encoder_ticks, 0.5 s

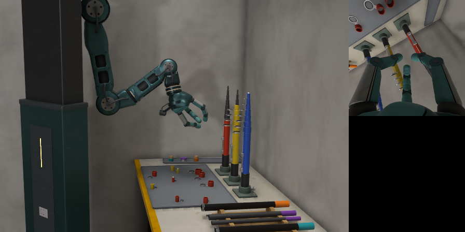R joints 43 1 126 -15 -115 -37, 364 -279 231, 60 -39 -69, 76 1 65, 24, tips 0 -20 153, 18 10 153, -18 10 153. Torso joints 734. Base. Camera -1062 -1232 548, 79 59 -17, 61 -80 1
2542,2062,3478,1873,743,1633,24,0,-20,153,18,10,153,-18,10,153,734,0,0,2048

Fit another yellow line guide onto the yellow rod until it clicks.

2452,2023,3356,2140,742,2325,24,0,-20,153,17,10,153,-17,10,153,734,0,0,2048
